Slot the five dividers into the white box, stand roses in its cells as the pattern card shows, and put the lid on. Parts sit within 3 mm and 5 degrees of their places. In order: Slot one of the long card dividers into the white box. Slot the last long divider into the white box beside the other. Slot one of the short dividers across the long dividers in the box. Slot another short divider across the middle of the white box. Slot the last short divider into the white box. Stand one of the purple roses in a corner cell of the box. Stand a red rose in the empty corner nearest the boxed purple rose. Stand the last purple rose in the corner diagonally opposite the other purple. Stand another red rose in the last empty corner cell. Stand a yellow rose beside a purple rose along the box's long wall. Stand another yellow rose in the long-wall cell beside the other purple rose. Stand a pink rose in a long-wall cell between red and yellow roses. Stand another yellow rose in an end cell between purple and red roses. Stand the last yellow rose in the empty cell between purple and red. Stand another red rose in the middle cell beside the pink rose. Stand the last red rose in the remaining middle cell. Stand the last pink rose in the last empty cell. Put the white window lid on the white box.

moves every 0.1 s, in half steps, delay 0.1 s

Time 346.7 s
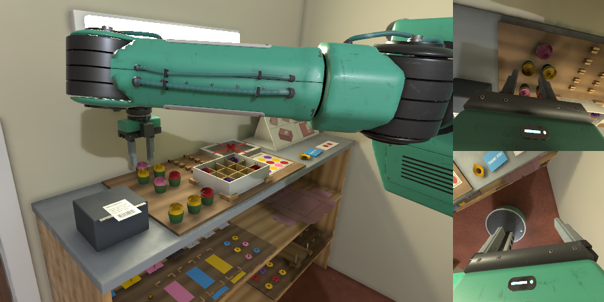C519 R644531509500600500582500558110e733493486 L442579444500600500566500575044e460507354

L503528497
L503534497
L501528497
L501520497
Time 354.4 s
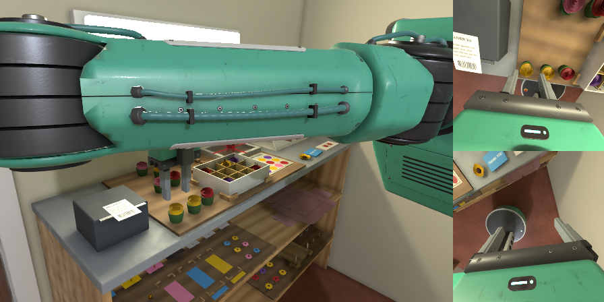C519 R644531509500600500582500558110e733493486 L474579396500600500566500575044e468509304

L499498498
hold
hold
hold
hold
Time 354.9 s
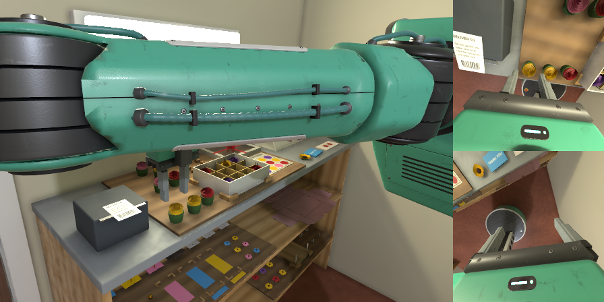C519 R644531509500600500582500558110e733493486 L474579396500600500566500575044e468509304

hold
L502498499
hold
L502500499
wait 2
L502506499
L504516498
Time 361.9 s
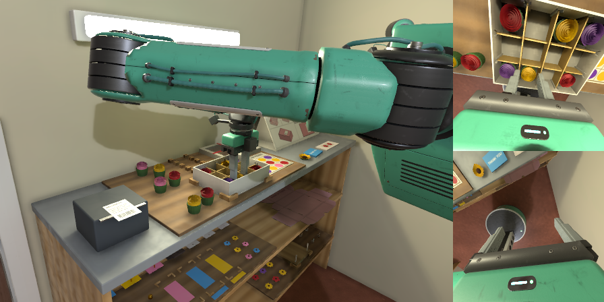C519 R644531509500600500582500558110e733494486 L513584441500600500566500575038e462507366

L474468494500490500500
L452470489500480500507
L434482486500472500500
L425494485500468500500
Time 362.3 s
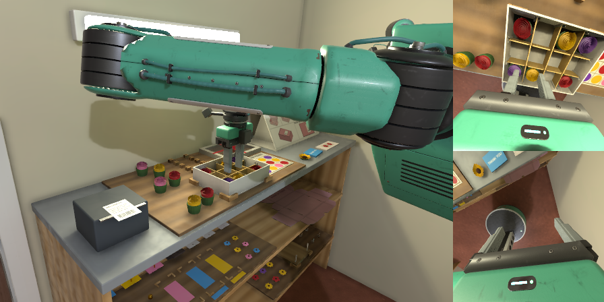C519 R644531509499600500582500558110e733494486 L505578439500600500558500581045e460505358

L420498483500466500500
L416500485500466500500e496498454
L416502485500466500500
L416500485501466502500
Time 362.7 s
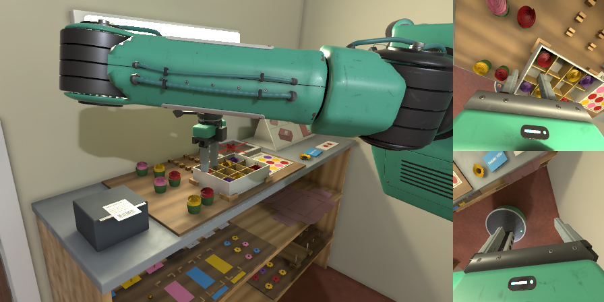C519 R644532509499600500582500558110e733495486 L487578436501600500535500594045e460505348

L415500483501466502500
L415500483500466500500
L420500485500466500500
L426500487501470502500e500500485
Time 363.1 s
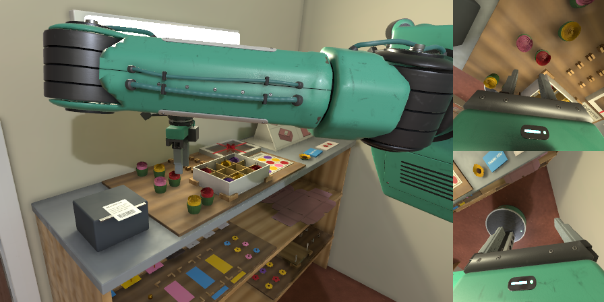C519 R644531509500600500582500558110e733495486 L466578432501600500506500600045e460507341

L444500490501478502500e500494496
L467500492500486500500e500498500
L485500495
L497498497501498502500
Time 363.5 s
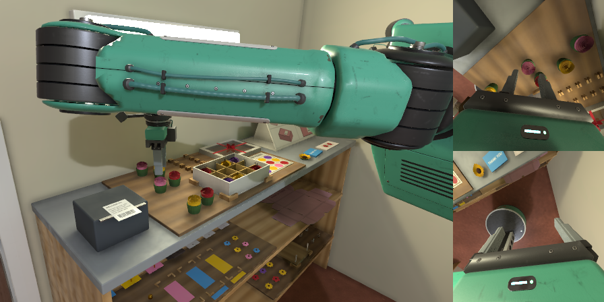C519 R644531509500600500582500558110e733494486 L457579431501600500494500600045e460506339

L501498497
hold
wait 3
L502498499
L503498501
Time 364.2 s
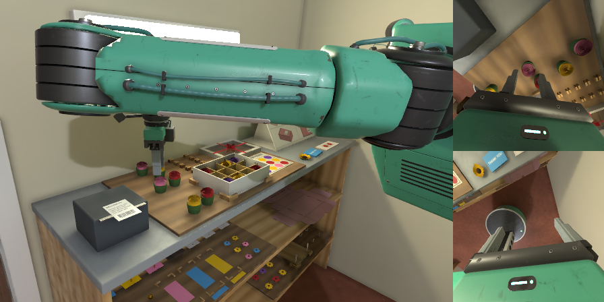C519 R644531509500600500582500558110e733494486 L457579431500600500494500600045e460506339

hold
hold
hold
L501506497
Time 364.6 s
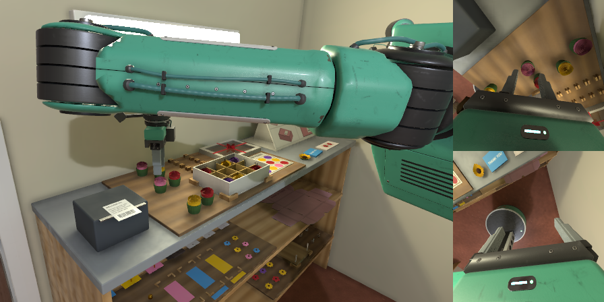C519 R644531509500600500582500558110e733494486 L457579431500600501494499600045e460506339

L504516498
L504528498
L504534498
L501528497
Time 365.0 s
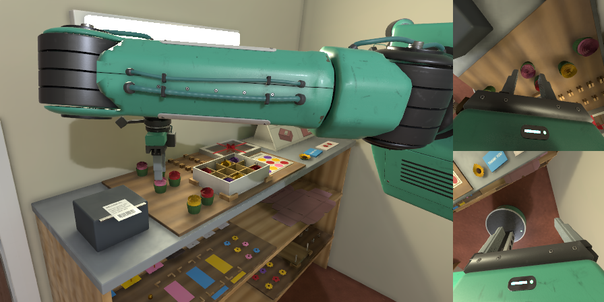C519 R644531509500600500582500558110e733494486 L458584431500600500494500600045e460508340

L501520497
L501510497
hold
hold
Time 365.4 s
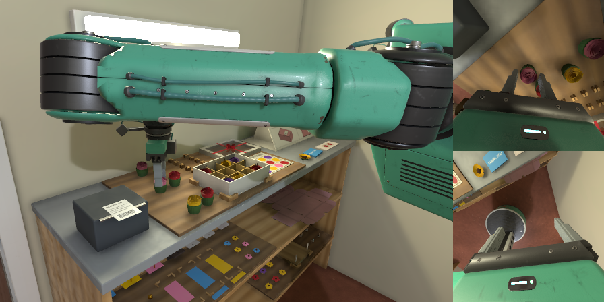C519 R644531509500600500582500558110e733494486 L458588431500600500494500600045e459510341

L502498499500500500489
hold
hold
L499498498500500500497
hold
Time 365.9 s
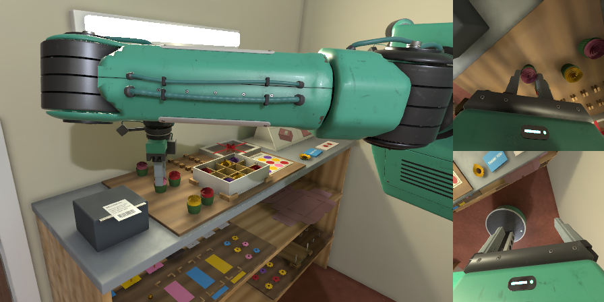C519 R644531509500600500582500558110e733494486 L458587431500600500494500600034e459510341

hold
hold
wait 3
L502482499
L504462498
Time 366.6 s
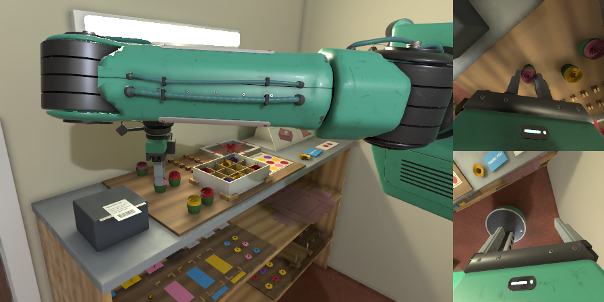C519 R644531509500600500582500558110e733494486 L458587431500600500494500600033e460509341

L514436503500502500500
L531424507500506500500
L555440514500518500500e500476517
L579470519500532500500e501478534
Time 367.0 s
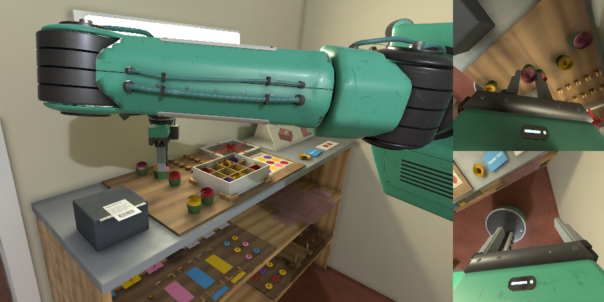C519 R644531509500600500582500558110e733494486 L462574433500600501498499600033e460505341

L595488526500538500500e500488543
L601496530500538500500
L605500529500536500500
L604500527499536498500
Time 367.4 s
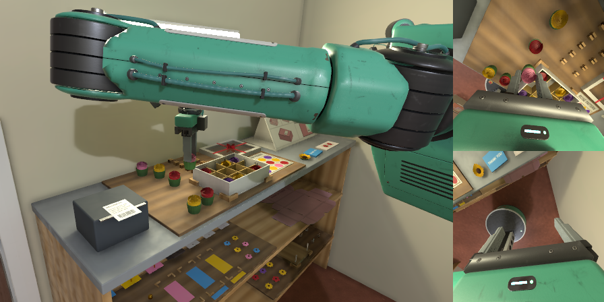C519 R644531509500600500582500558110e733494486 L483571439499600500526500597033e460503352

L604500527499538498500
L605498529500538500500e512490577
L602498527502536499500
L594498524502532499500
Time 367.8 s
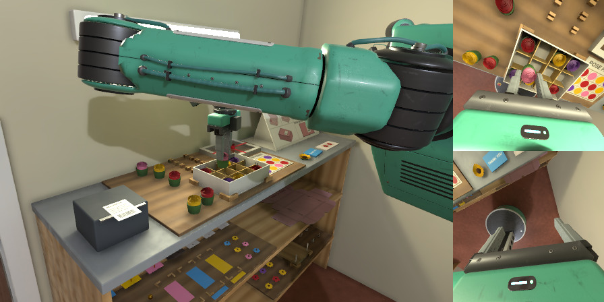C519 R644531509500600500582500558110e733494486 L509571446499600500555500583033e462501368

L572500518499524498500
L546500512499516498500
L520500502502508499500
hold
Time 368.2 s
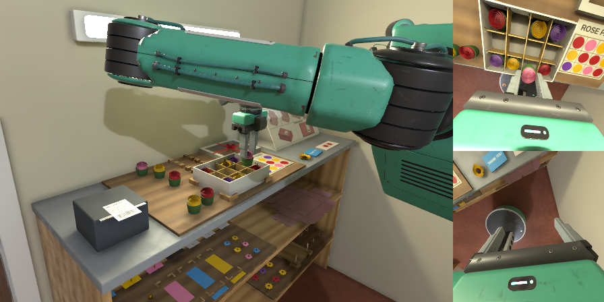C519 R644532509500600500582500558110e733494486 L521572450500600500566500575033e465502377

hold
L499498498
hold
hold
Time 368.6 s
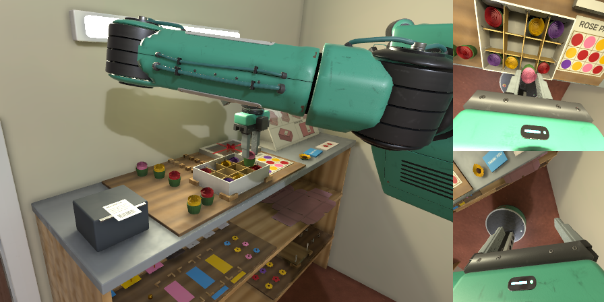C519 R644531509500600500582500558110e733494486 L521572450500600500566500575033e465502377

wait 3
L498498496
hold
L498500496
hold
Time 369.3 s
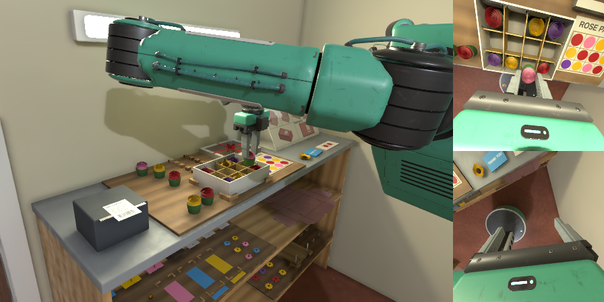C519 R644531509499600500582500558110e733494486 L521572450500600500566500575033e465502376

hold
hold
Re498486501 L501512497
L501528497
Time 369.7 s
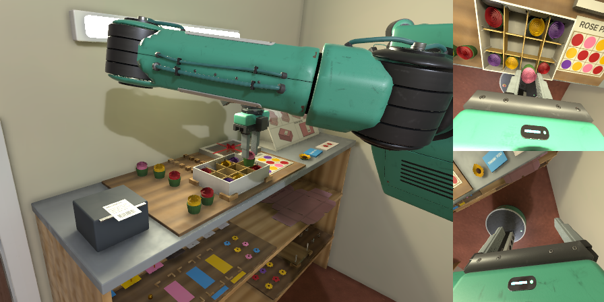C519 R644531509500600500582500558110e733493485 L521573449500600500566500575033e465502376

L501544497
L501554497
L499542498
L498526496
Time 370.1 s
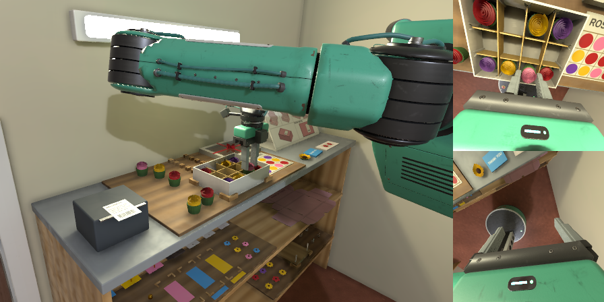C519 R644532509500600500582500558110e733493485 L521583450500600500566500575033e465507378

L501510497
L501502497
hold
hold
L499498498500500500505
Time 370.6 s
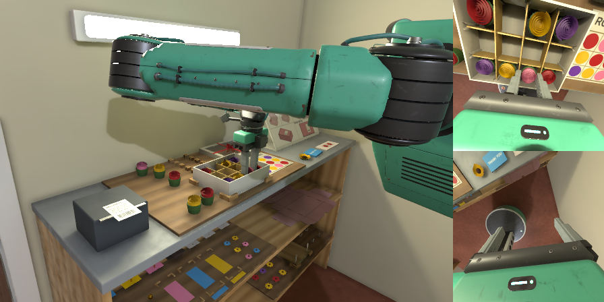C519 R644531509499600500582500558110e733493485 L521585449500600500566500575033e465508378

hold
L499496498
L498484496
L494472490500498500500
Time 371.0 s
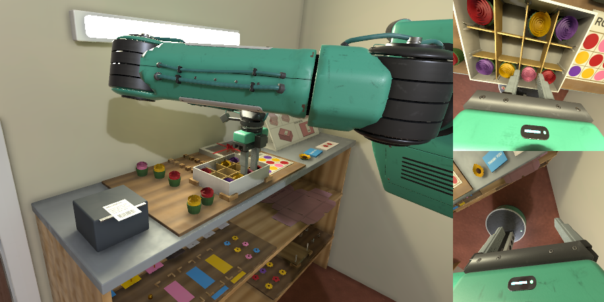C519 R644532509499600500582500558110e733493485 L521584449500600500566500575038e465507378

L477468470500482500500
L457470448500466500506e481480432
L442482433500454500500
L437494424500448500500
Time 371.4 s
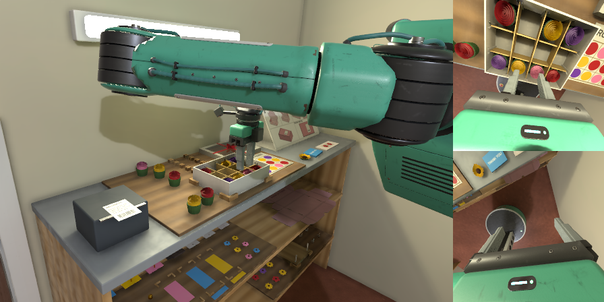C519 R644531509499600500582501558110e733493485 L514578442500600500552500586044e461504364

L436502422500446500500
L434502423500446500500
L434500423497446499500
L436500422497448499500
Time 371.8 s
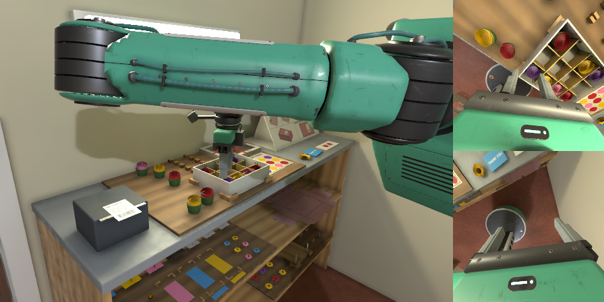C519 R644531509499600500582500558110e733493485 L499578425500600501512499599044e460506339

L437502424500450500500e513502400
L442502431501452502500
L457500448498464501500
L474498468498478501500
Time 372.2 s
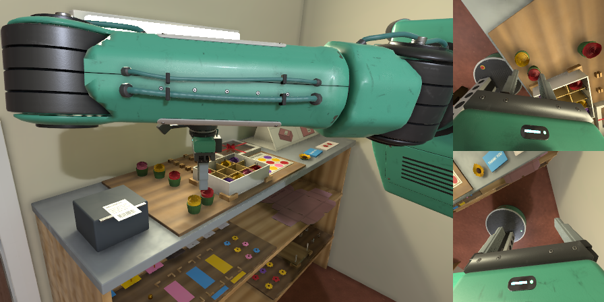C519 R644531509500600500582500558110e733493485 L486579409500600501475499597044e463507320

L488498486
L498498496500498500500
L502500499
hold
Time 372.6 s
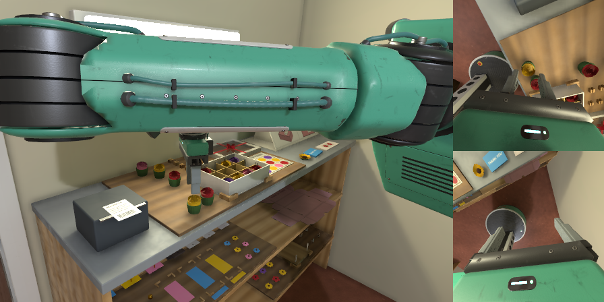C519 R644531509500600500582500558110e733493485 L484579407500600500468500595044e463507317

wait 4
L502498499
hold
hold
hold
L502506499
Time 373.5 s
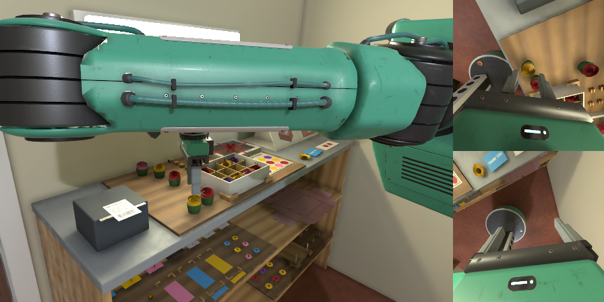C519 R644531509500600500582500558110e733493485 L484579407500600500469500595044e463507317

L504516498
L504526498
L501534497
L501530497
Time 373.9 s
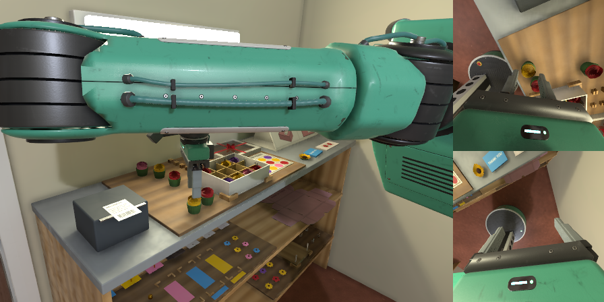C519 R644531509500600500582500558110e733493485 L484584407500600500469500595044e463509319

L501520497
L502508499
hold
hold
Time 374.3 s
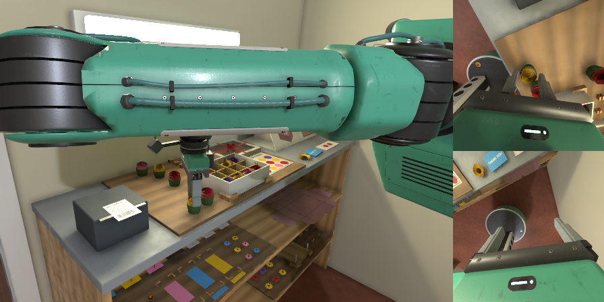C519 R644531509500600500582500558110e733493485 L484587407500600500469500595044e463510319

L501498497500500500489
hold
L499500498
hold
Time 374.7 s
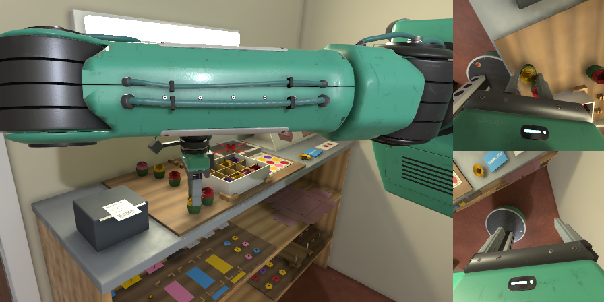C519 R644531509500600500582500558110e733493485 L484587407500600500469500595035e463510319

hold
hold
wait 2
L502486499
L502470499
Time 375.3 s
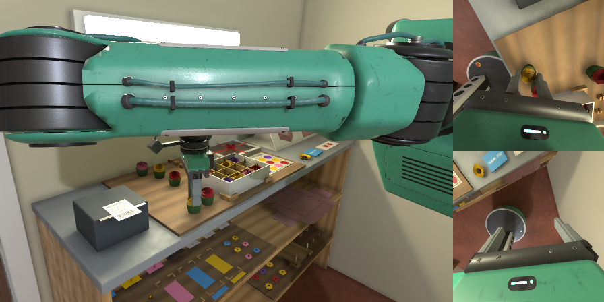C519 R644531509500600500582500558110e733493485 L484586407500600500469500595033e463509319

L502446506
Re498496501 L506428515500498500500e496476512
L512440530500486500500
L518462544500476500500
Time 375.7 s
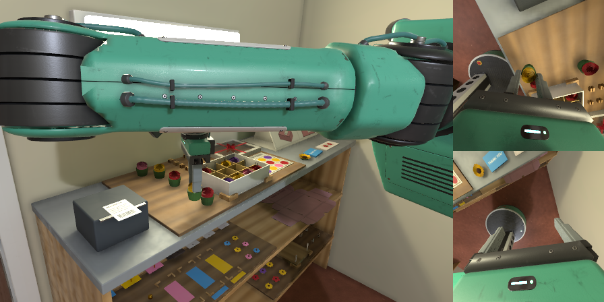C519 R644531509500600500582500558110e733492485 L485575409500600500466500594033e462505321

L522482558500470500500
L525492566500468500500
L526498569500468500500
L526500569500468500500
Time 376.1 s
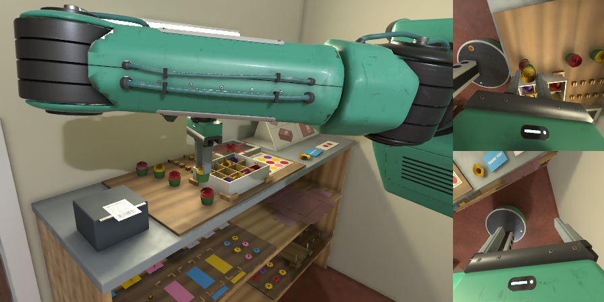C519 R644531509500600500582500558110e733492485 L491571425500600500443500582033e460504338

L527500567500468500500e498488581
L525498561500472500500
L518498544501478502500
L511500526501486502500
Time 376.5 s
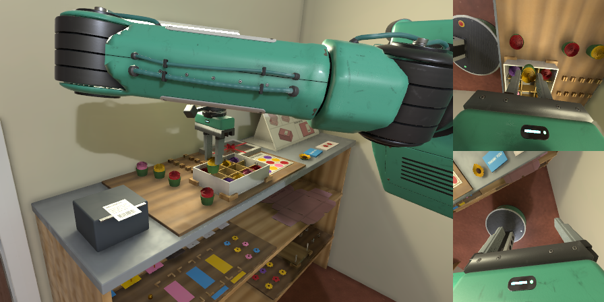C519 R644532509500600500582500558110e733493485 L495571438500600499428501569033e460502354

L504498509502494499500
L500498500
hold
hold
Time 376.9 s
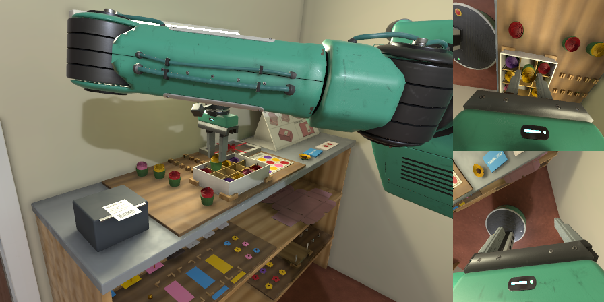C519 R644531509500600500582500558110e733493485 L496572440500600500425500566033e460502355

hold
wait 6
L501514497
L501530497
L499544498
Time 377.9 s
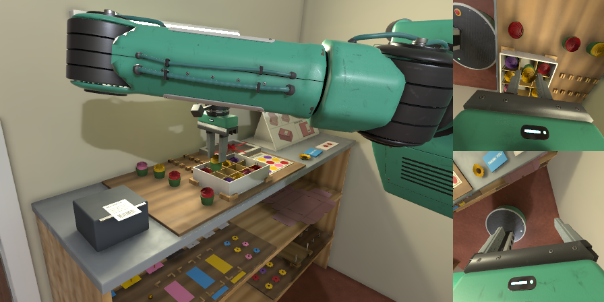C519 R644531509500600500582500558110e733493485 L496575440500600500425500566033e460504355

L499552498
L501544497
L501526497
L501510497
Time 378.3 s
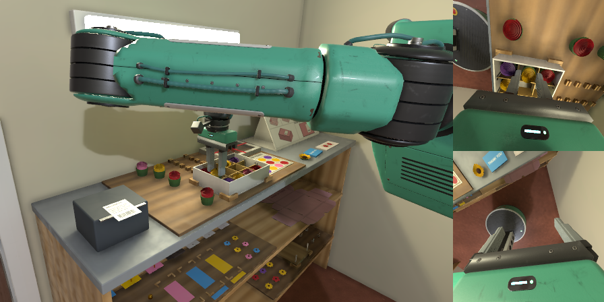C519 R644531509500600500582500558110e733493485 L496584440500600500425500566033e460508357

hold
hold
hold
L499498498500500500505
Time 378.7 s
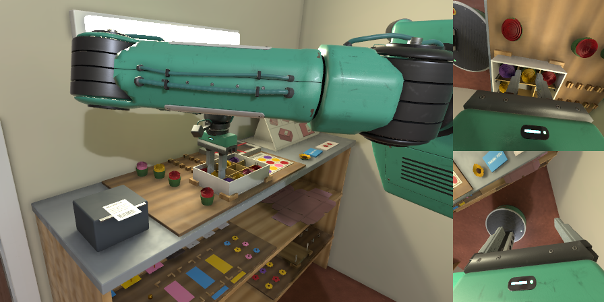C519 R644531509500600500582500558110e733493485 L496585440500600500425500566033e460508357

hold
hold
hold
L499492498
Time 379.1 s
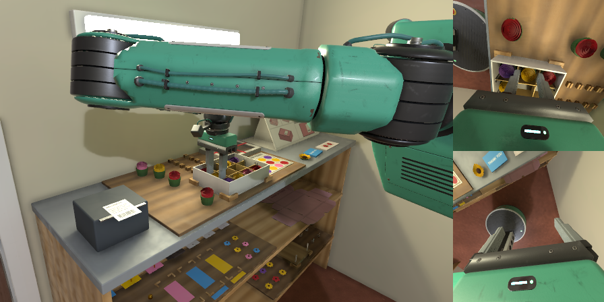C519 R644531509500600500582500558110e733493485 L496585440500600500425500566038e460508357

L496478500
L476468505
L444468516
L419478524500500500506e501488502
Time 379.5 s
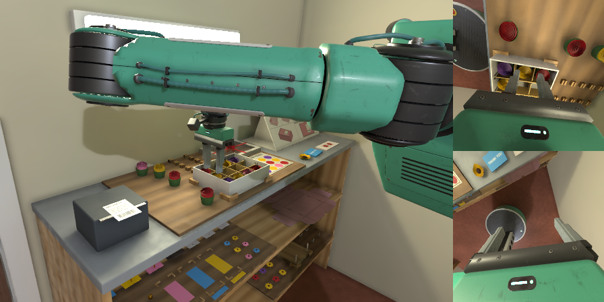C519 R644531509499600500582500558110e733493485 L490579442500600500425500566038e460506355

L407492527e501492508
L404498529
L403502531
L404502530
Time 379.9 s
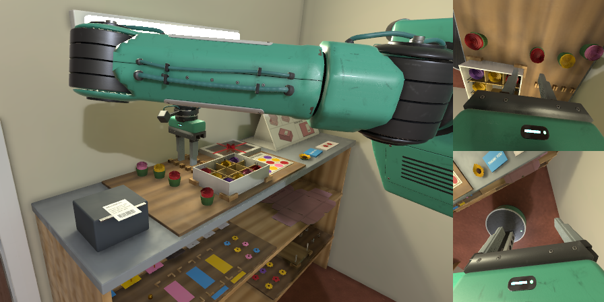C519 R644531509500600500582500558110e733493485 L469578449501600500425501566044e460506357

L410502528
L425500522
L448500515
L471498508
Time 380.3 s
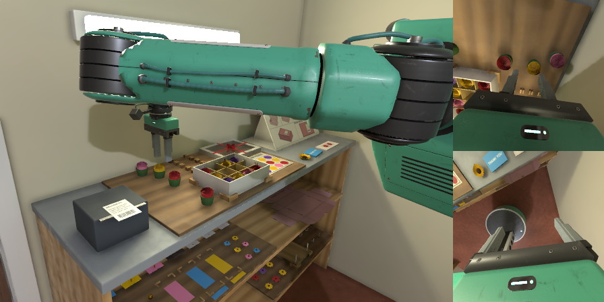C519 R644531509500600500582500558110e733493485 L452579454501600500425501566044e461507363

L490498502
L499498498501500502500
hold
hold
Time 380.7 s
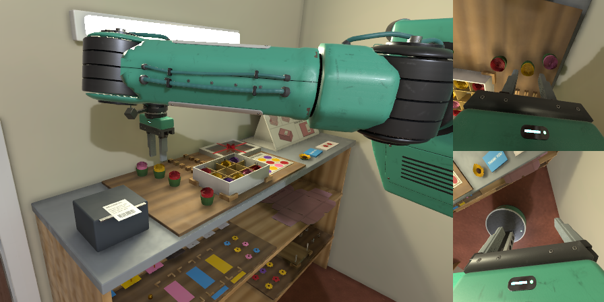C519 R644531509500600500582500558110e733493485 L451579454500600500425500566044e461507363

hold
L501508497
L503516497
L503528497
L503534497
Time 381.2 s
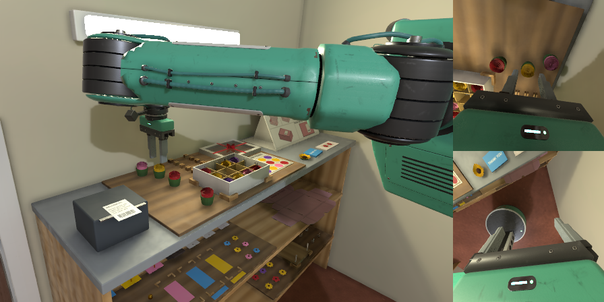C519 R644531509500600500582500558110e733493485 L451581454500600500425500566044e461509363

L501528497
L502520499
L502510499
hold
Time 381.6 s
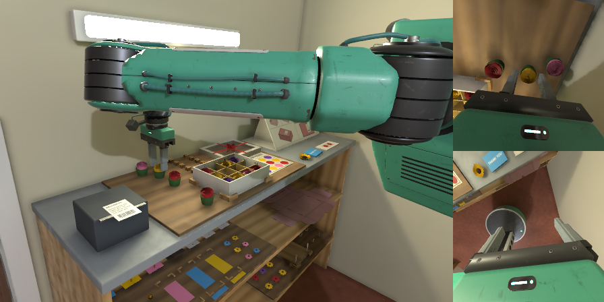C519 R644531509500600500582500558110e733493485 L451588454500600500425500566044e461511364

hold
L501498497500500500489
hold
hold
